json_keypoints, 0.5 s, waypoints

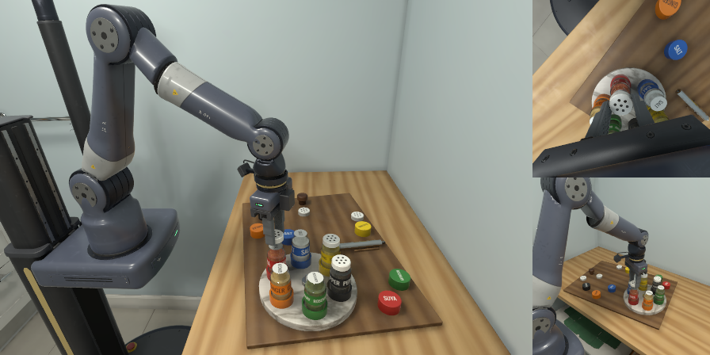R 493 -72 153, 1 0 -100, 38 93 1, 37. Base. Camera 550 -625 556, -11 90 -43, 99 9 -6
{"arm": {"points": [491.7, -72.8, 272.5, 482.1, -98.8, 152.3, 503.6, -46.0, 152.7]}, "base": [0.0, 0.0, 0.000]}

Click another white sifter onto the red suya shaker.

{"arm": {"points": [491.7, -73.4, 261.5, 484.2, -93.8, 141.4, 500.9, -52.6, 141.5]}, "base": [-0.1, -0.1, 0.000]}
